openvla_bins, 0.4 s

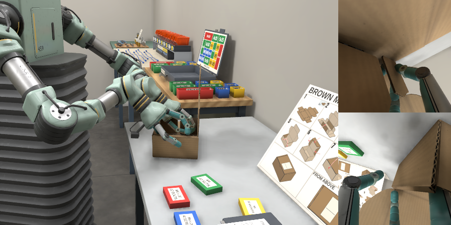R 33 86 1112, 72 69 9, 21 -33 92, 52, tips 0 -34 147, 29 18 146, -29 17 147. L 85 65 1341, 74 67 13, 11 -30 95, 0, tips 0 9 145, 4 -4 145, -6 -4 146. Base. Camera 478, 2 -96 -29

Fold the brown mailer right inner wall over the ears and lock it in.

128 133 130 128 128 128 85 128 128 128 128 128 128 128 128 128 128 128 128 128 128 128 59 128 128 128 128 128 128 128 128 128 128 128 128
